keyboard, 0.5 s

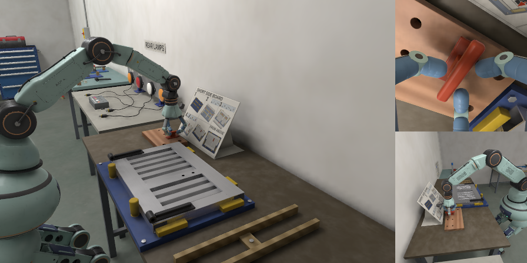R -128 530 1323, 0 100 0, 49 0 -87, 33, tips 0 -25 133, 21 12 132, -21 13 132. Base. Camera 1347, -1 37 93, 100 1 0

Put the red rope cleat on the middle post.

> f5 x10 thumb 0 6 0 index -4 -2 0 middle 4 -2 0
